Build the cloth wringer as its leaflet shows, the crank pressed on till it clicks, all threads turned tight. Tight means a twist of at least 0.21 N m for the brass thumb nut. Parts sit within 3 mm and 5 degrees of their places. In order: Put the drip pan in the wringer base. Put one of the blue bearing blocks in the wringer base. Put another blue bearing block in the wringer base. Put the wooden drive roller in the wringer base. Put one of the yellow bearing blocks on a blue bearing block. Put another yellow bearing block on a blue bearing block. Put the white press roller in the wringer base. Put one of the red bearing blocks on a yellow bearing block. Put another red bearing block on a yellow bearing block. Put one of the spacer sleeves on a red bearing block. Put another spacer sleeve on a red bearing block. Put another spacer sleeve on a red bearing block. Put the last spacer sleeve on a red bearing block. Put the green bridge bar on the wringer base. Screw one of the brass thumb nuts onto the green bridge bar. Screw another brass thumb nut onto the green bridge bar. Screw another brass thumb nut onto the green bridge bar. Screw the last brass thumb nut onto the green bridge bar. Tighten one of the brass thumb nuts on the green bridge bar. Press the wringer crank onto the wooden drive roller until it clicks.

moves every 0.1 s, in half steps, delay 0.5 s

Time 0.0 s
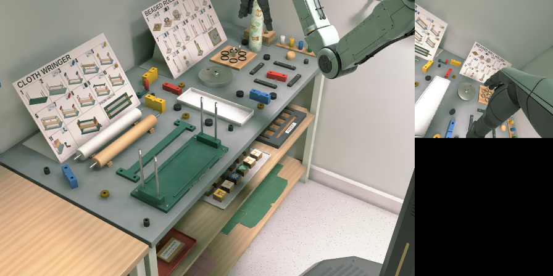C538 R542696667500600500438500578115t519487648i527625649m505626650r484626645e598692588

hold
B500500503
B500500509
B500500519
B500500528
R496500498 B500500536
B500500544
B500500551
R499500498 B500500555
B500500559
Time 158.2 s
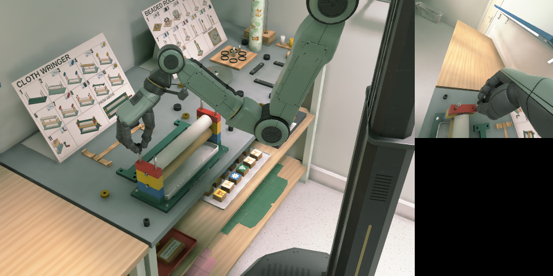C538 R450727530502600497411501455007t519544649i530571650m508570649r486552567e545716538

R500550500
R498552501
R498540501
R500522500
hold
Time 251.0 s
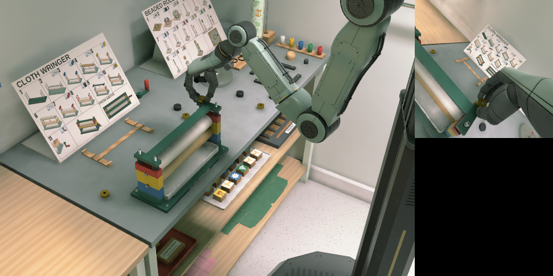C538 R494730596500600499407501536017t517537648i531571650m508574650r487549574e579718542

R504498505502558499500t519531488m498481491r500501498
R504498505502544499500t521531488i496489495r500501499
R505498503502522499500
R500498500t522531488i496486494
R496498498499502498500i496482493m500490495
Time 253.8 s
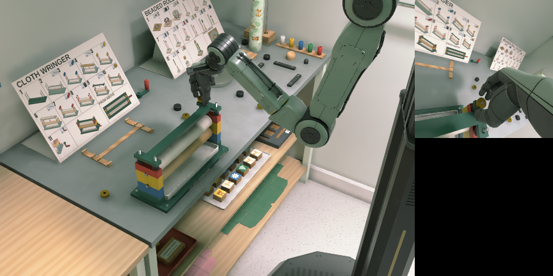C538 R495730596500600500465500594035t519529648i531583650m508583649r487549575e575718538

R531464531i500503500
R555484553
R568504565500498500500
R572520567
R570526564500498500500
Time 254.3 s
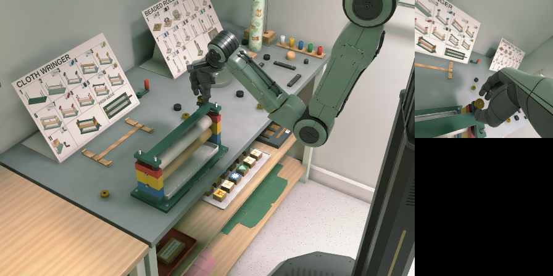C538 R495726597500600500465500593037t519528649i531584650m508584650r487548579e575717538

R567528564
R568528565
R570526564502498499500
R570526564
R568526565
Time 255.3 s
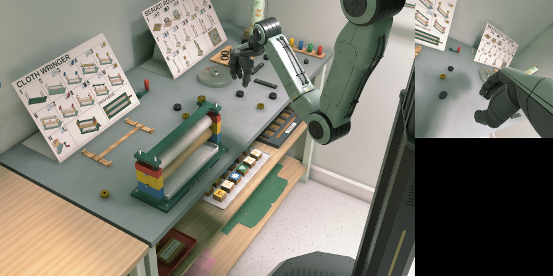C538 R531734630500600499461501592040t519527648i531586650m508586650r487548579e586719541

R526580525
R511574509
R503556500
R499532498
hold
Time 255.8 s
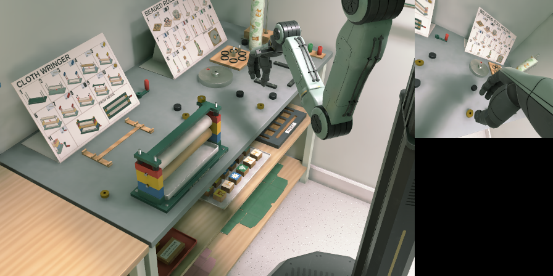C538 R548745647501600499460501592040t519527648i531586650m508586650r487548579e589718545

R499500498500500500500
hold
R500502500
R498520501
R498540501
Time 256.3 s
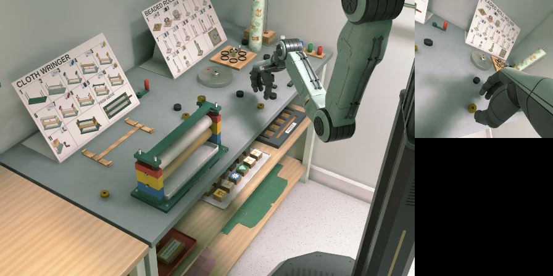C538 R551760649500600500460501592040t519527648i531586650m508586650r487548579e590719543

R498548501501498502500
R498548501
R500540500
R502530499
R502516499
hold
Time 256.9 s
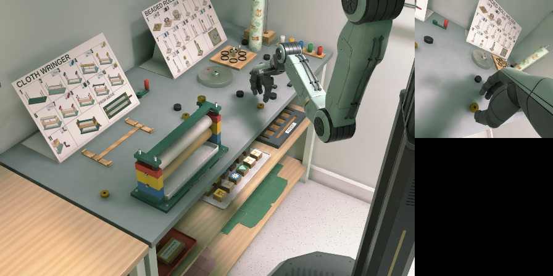C538 R550764649501600499460501592040t519527648i531586650m508586650r487548579e590719542

hold
hold
hold
Rt501504500i500497500m500496500
Rt500505500i500495500m500495500
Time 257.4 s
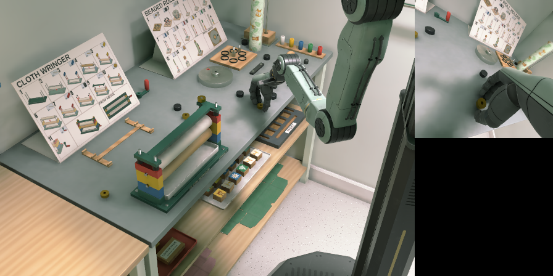C538 R550774649500600500459500591040t519527648i531586650m508586650r487548579e591719541

Rt500505500m500495500
Rt500504500i500495500m500495500
Rt500504500i500495500m500495500
Ri500495500m500495500
Rt500504500i500495500m500495500
Rt500504500i500495500m500495500
Rt500499500i500500499m500495500
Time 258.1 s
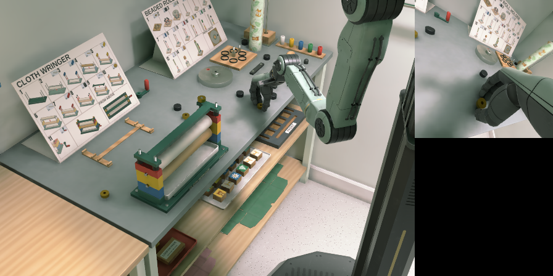C538 R550774649500600500460500591031t519531648i531581650m508581650r487548579e591719541

Rt500503499i500498499m500499499
Rt501508498i499497499m500498498r500500498
Rt501509498r500500496
Rt500507498m500498499
Ri500496499r500500496
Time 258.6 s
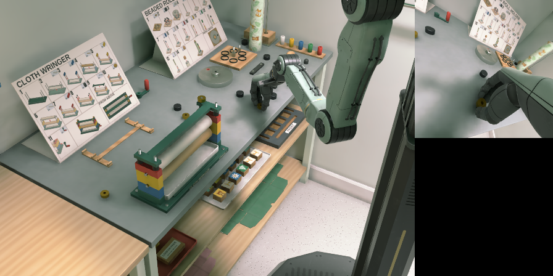C538 R550774649500600500460500591021t519535649i531575650m508574650r487548579e591719541

Rm500497499r500500497
Rr500500497
Rt501506499r500501497
hold
Rr500501497
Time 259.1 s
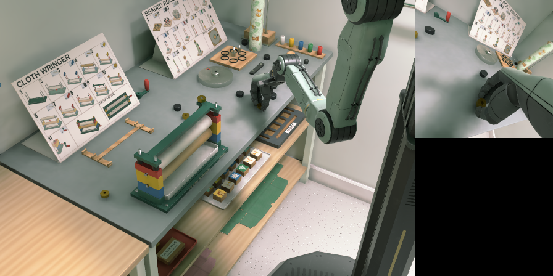C538 R550774649500600500460500591020t520536648i530575650m508573650r487548576e591719541

hold
R501500502r500501498
Rt501507499r500502499
Ri499496499
Rt501507498r499501499
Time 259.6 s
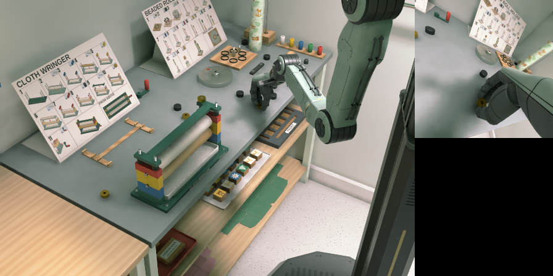C538 R550774649500600500460500591020t519535648i531575650m508573650r487549571e591719541

R499496498t501508498
R494478492
R486458483500496500500i499495499
R472442464499490498500
R461436444499486498500t501508498
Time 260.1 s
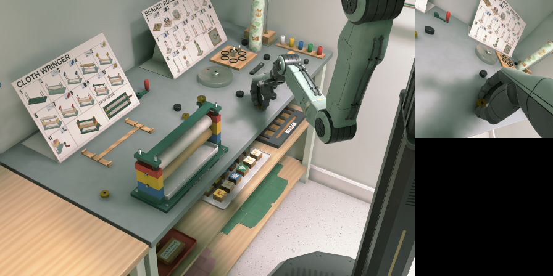C538 R551774650500600500459500591019t519536649i531575650m508573650r487551568e591719541

R452438433500482500500t501509498i499494498m500496498
R448442429498480501500
R446444430498480501500
R446446430498482501500m500497499
R447444427497482500500
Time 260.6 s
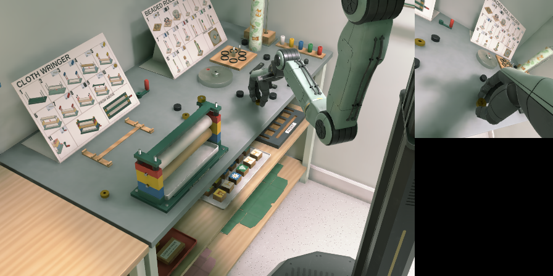C538 R547766645500600500456500590019t520536648i531575650m508573650r486552567e591719539

R447444427497480500500
R448444429498480501500
R448444429498482501500
R446446430497482500500
R445446429497480500500
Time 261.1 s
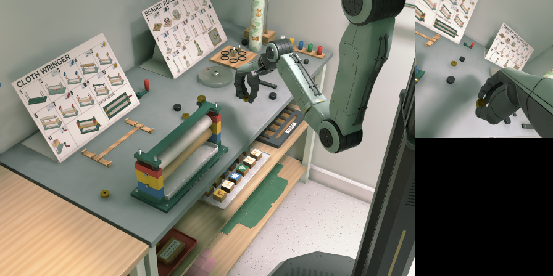C538 R533749626500600501442499581019t520536649i531574650m508573649r486552567e593720532

R445446429498480501500
R448448432498482501500
R457466442497484500500
R468484456497488500500
R482496476498494501500
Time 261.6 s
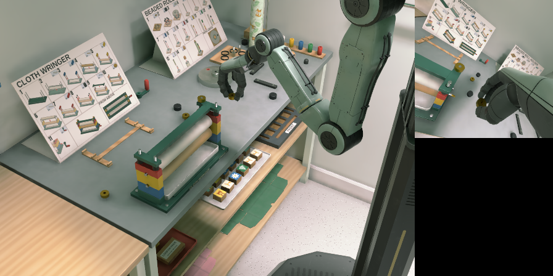C538 R519734606501600501428500570019t520536649i531574650m508573650r486552567e592720532

hold
R500500500
hold
R500500500498500501500
R501502502497500503500
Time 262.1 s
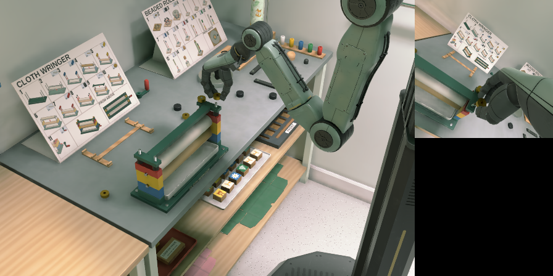C538 R506723589501600500418500558019t520536649i531574650m508573650r486552567e587719535

R504502502497500505500
R503506500
R500508500
R500508500
R500510500
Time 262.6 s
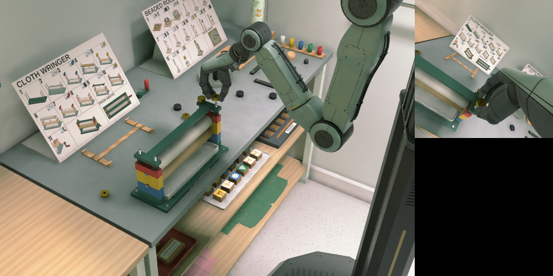C538 R506723588500600500418500557019t520536649i531574650m508573650r486552567e587719534

R500510500
R500508500
R500512500
R498500501500500500500
R500498500
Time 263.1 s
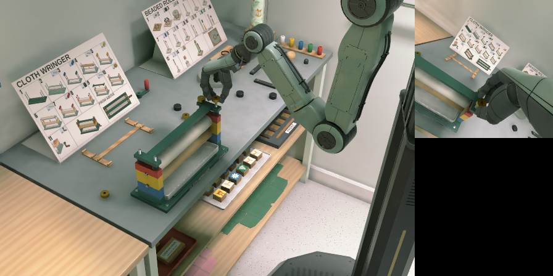C538 R506725589498600498418499557019t520536649i531574650m508573650r486552567e589719533

hold
hold
hold
hold
hold
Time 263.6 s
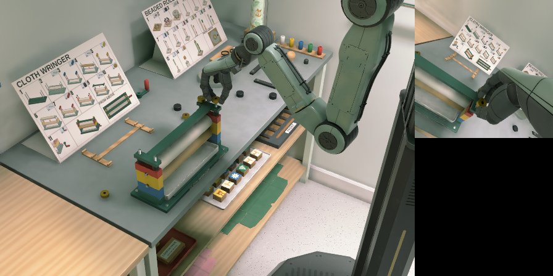C538 R506726589497600498418499557019t519536648i531574650m508573650r486552567e589719533

R499502498
hold
R497502497
R496504495
R499504496
R503504495
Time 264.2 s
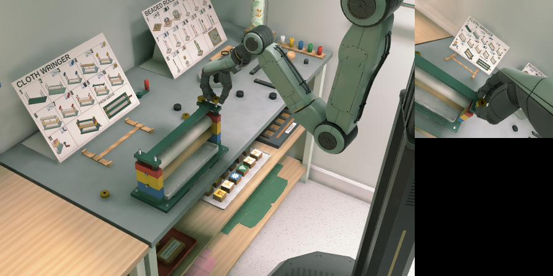C538 R506726589497600498418499557019t519536649i531574650m508573650r486552567e589719533

R505504496
R504502499
R504500502
R503500503
R500500503
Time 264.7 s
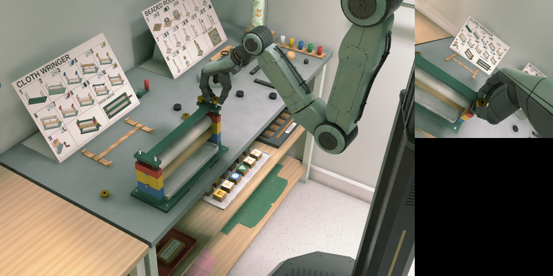C538 R505726588497600499418498557019t519536648i531574650m508573649r486552567e589719533

R498500504
R497500503
R496500501
R497502500
R500502497m500498499
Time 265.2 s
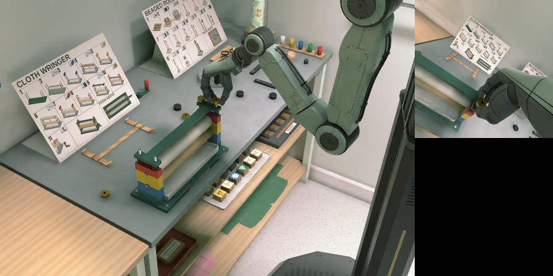C538 R506727588497600498418499557019t520536648i531575650m508573650r486552567e590720532

hold
hold
hold
R500508500
R500514500
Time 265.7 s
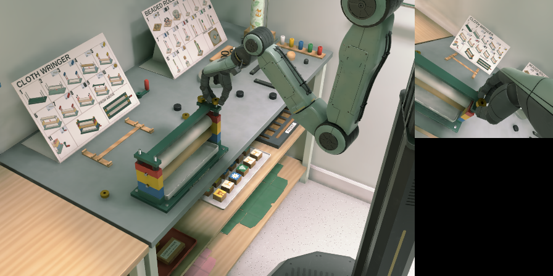C538 R506727588497600498418499557019t520536649i531574650m508573649r486552567e590720532

R500510500
hold
R500502500
hold
Rt501507498i500496499m500499500
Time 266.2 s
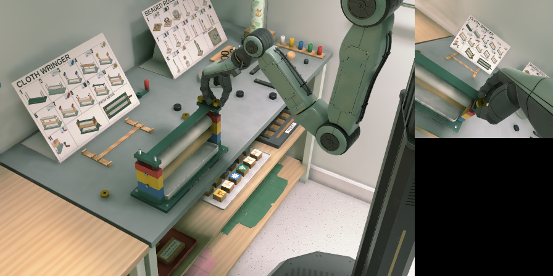C538 R506728588497600498418499557019t520536649i531574650m508573649r486552567e591720532

R500504500t500502500i500499500
R497504500500498500500t500499500i500501500m500501500
R485504507502492496500
R472504510502488493500t500499500i500501500m500501500
R469504492502490496500i500502500m500502500
R474504467t501507499
R500504456t503511498
R526502462m500504501
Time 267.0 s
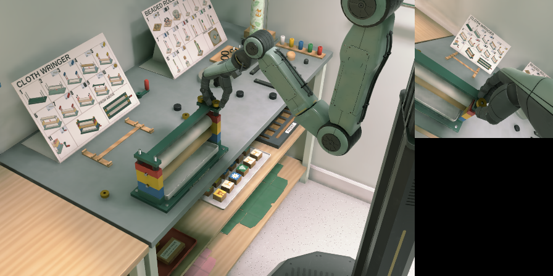C538 R506729588497600499417498556021t519534649i531575650m508573649r486552567e591720531

R540500498t500502500m500503501r500498504
R542498538m500501500r500499506
R543502563r501498506
R534504565m498488496
R502504546m499492498
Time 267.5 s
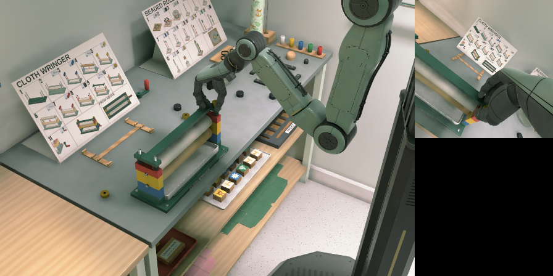C538 R502730583500600500414500551024t519533649i531577650m508575649r486552567e590720532

R466500518i498491498m500498500
R454498492i499498500m500501501r500500502
R461500470i500501500r500500503
R470500455r500500503
R475502448t509506500i501505501
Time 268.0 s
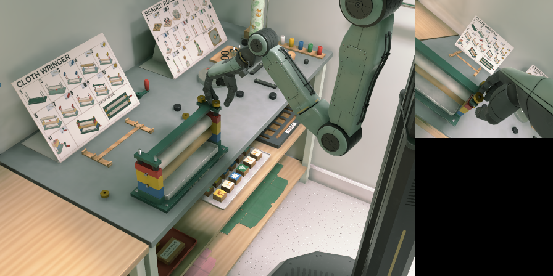C538 R511730592500600500414500550027t519535649i532584651m508578650r487549574e592720531

R495504444t512511499i500501500m501504501
R519504458t508511498m501505501
R538502499t501502499m501502500r500500501
R545498541t498499500m501500500
R543500563m499496499
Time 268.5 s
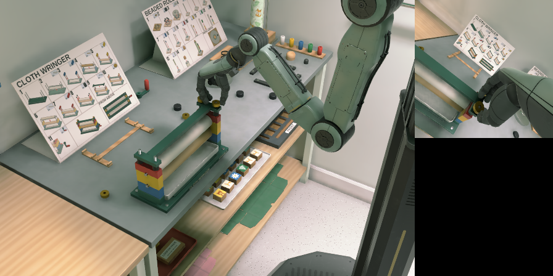C538 R503729590501600500414500552031t511526649i531577649m507574649r487549577e587719534

R534502565m498488497r500500501
R502502546i498492499m499491498
R466502521t499499500i498491499m500498500
R454500492i500498500m500501500
R460500468
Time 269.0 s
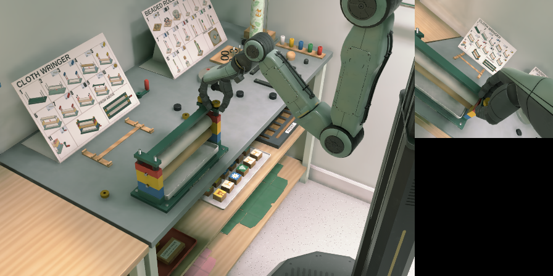C538 R507729584499600500414499550028t521536648i531577650m510588652r487549578e593720530

R470500455i501503500
R476500447t508506500i501505501m500502501
R493504443t511511499m501504502
R519504458t508511499m501504502
R538502499t501503500m500501500
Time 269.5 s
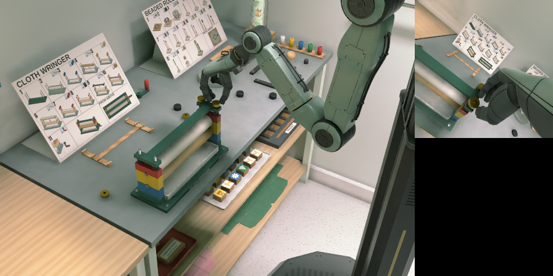C538 R505730593500600500414501551023t517534648i530574649m508576649r487549579e587719535

R545498541t498499500
R543500563m499496499
R534502565m499488497
R500502547i498492498m500492498
R466500521i498491498m500499499
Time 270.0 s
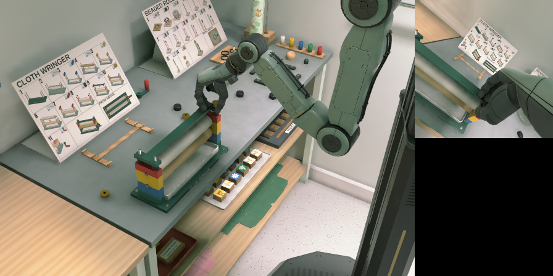C538 R503730581500600500414500551023t522536648i531578650m508578650r487549579e592720530

R454500492i499497500m500501501
R462500467i500500501m500502501
R470500455
R473502447t509505500i501505501
R493504443t511511500i500502500
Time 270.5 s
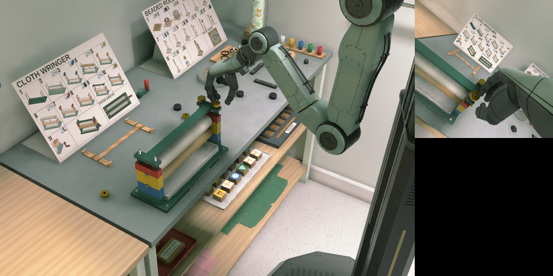C538 R510730594500600499414500551024t520535648i531579650m508577649r487549579e590720533

R521504456t508511499m501504501
R538502499t501503500m500501500
R545498541t498499500i500499500
R544500565m499496499
R535502567m498488497
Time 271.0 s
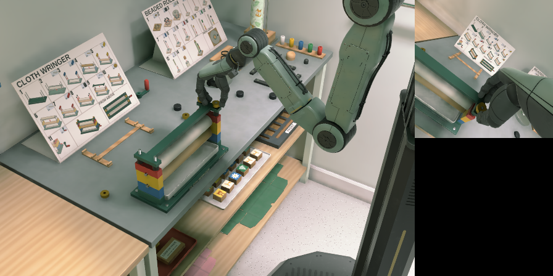C538 R502729586500600500414500551030t515527649i531577650m508575649r487549579e588719533

R500504547i498492498m499492497
R464502520i498491498m500499500
R454498489i500498499
R463500468
R470500455i501503501m500501500
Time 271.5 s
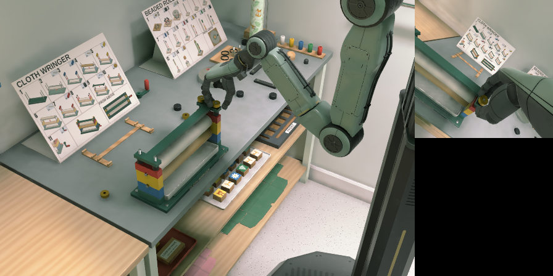C538 R509729588499600500414499550030t520535649i533585652m509583651r487549579e592720530

R475500448t508505500i501505502
R493504443t511511499i500502501
R519504458t508511498m501504501
R538502499t501503499m500501500
R546498542t498499500
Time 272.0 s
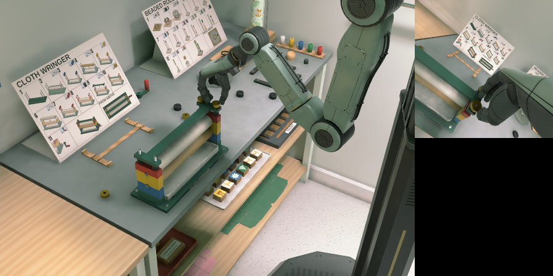C538 R504730592501600500414501551026t512530649i530574649m508576650r487549579e587719535

R544500565
R534502565m499488497
R500502547i498491498m500493498
R464502520i498490498m500498500
R451500492i499498499m500501500
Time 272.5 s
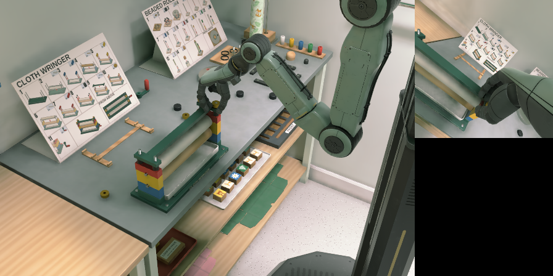C538 R505730581500600500414500551024t522537648i531578650m509581650r487549579e593720530

R457500471i500501500
R467500457m500501500
R472500445t510505500i502507502
R495504436t515509500i501504501m501504502
R522506442t519513500i500501500m501505503
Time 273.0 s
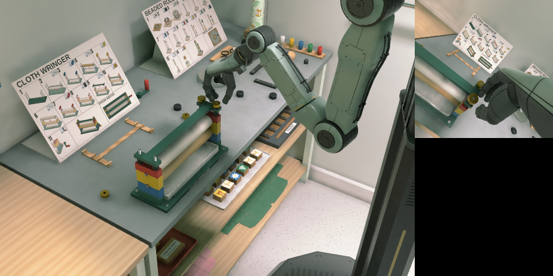C538 R508730594500600499414500551022t520535648i531577650m508576649r487549579e588719534

R542502491t506506500i500499500m500501501
R548498541t498500500
R547500568t496498500
R543504573m497486496
R534502553m498486495
